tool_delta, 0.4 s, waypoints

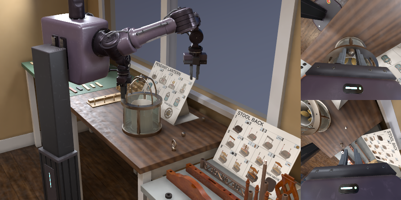R 219 622 1813, 0 100 0, 100 0 1, 18. L -147 789 1985, 0 100 0, 22 0 98, 30. Base. Camera 990, 0 38 92, 100 0 0

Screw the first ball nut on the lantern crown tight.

R500500500 L500500499500501416482 B500500500
